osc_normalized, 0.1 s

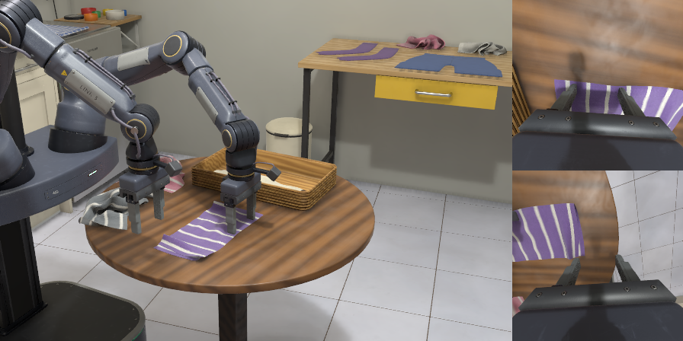R 513 -150 96, 0 0 -100, -6 -100 0, 66. L 623 76 14, 0 0 -100, -7 -100 0, 78. Camera 1275 -1134 731, -42 82 -39, 89 45 0

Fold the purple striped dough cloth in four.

[0.000, 0.000, 0.000, 0.000, 0.000, 0.000, -0.20, -0.003, -0.004, 0.036, 0.000, 0.000, 0.000, -0.41]
